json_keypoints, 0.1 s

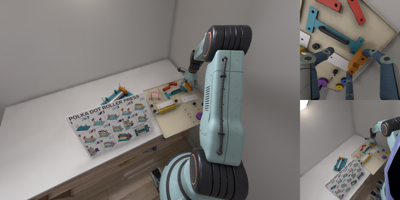R 455 -336 77, 0 0 -100, -1 -100 0, 80, tips 0 -53 146, 38 23 147, -42 22 147. Base. Head -26 54. Camera 37 178 732, 52 -25 -81, -44 -90 0
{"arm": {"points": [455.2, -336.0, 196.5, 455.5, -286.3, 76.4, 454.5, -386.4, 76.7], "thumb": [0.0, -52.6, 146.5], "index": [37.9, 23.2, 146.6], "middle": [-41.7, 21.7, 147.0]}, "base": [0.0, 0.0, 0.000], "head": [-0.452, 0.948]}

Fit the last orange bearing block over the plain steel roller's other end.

{"arm": {"points": [466.2, -283.5, 222.5, 463.6, -240.9, 102.6, 466.4, -325.8, 102.5], "thumb": [0.0, -52.0, 146.5], "index": [29.5, 22.1, 145.6], "middle": [-34.6, 20.7, 146.5]}, "base": [-0.1, 0.0, 0.000]}
